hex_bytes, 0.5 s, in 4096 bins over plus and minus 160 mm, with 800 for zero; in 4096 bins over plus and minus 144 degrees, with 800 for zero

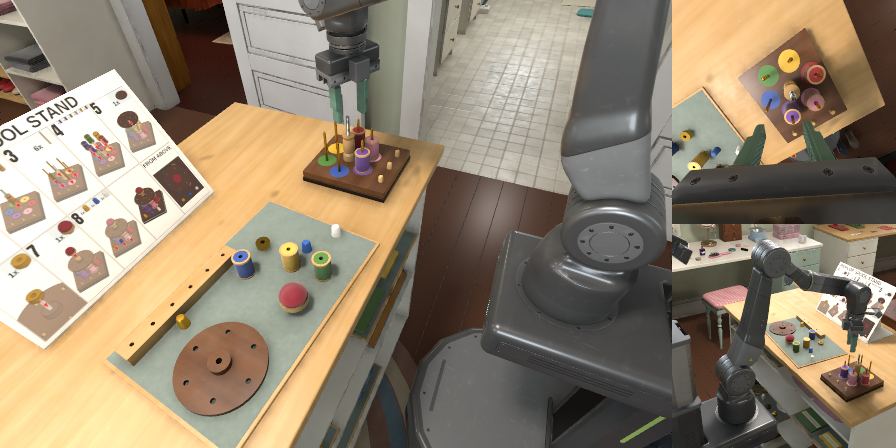R 4 372 681, 0 100 0, 82 0 57, 48. Base. Camera 541, -5 71 70, 100 6 0

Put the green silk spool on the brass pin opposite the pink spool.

4413F89BB8017FE7D190A800800800
